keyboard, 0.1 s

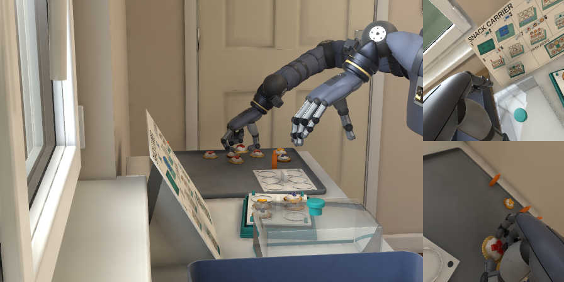R 86 575 2027, 0 100 1, -98 0 -18, 24, tips 16 19 107, 17 74 107, 6 44 67, -10 40 61, -21 39 55. L 226 358 1381, 0 100 0, 97 0 22, 96, tips 15 12 123, 21 -106 124, 4 -106 125, -13 -107 122, -28 -104 102. Base. Camera 1411, 0 26 97, 100 0 0

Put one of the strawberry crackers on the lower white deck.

R> d2 r7 s22 q2 x15 middle 0 0 -2 ring 0 1 -1 little 0 1 -1
